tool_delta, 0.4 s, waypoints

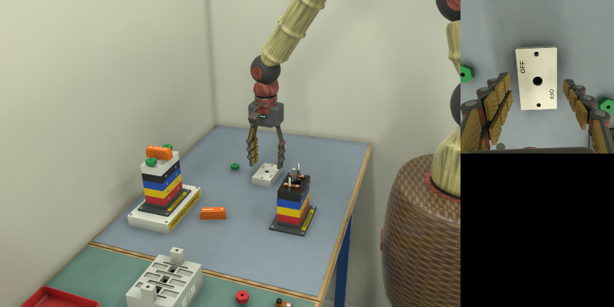R 77 644 1226, 0 100 0, 90 0 -43, 70. Camera 705, -2 45 89, 100 5 0

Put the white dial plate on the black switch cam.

R500501533500500500483
